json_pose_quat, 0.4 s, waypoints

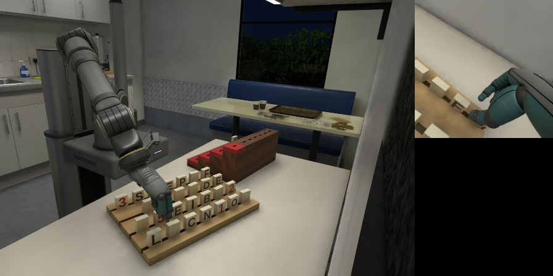R 519 -257 934, 3 18 -98, 95 -31 -3, 10, tips 12 24 104, 13 55 105, 6 37 62. Base. Camera 842 -627 1274, -48 81 -32, 85 52 4
{"arm": {"position": [0.519, -0.257, 0.934], "rotation": [0.063, -0.807, -0.584, -0.064], "gripper": 0.010, "thumb": [0.012, 0.024, 0.104], "index": [0.013, 0.055, 0.105], "middle": [0.006, 0.037, 0.062]}, "base": [0.000, 0.000, 0.000]}

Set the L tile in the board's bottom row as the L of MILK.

{"arm": {"position": [0.516, -0.283, 0.926], "rotation": [0.055, -0.809, -0.581, -0.068], "gripper": 0.009, "thumb": [0.012, 0.023, 0.104]}}
